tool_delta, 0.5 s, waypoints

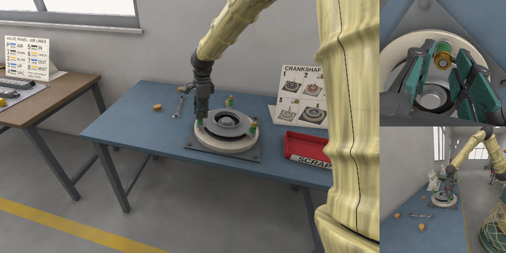R 48 462 683, 1 100 0, -18 0 98, 31. Base. Camera 609, 0 62 78, 100 0 0

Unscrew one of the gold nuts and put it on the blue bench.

R500500500500500606500 B500500500
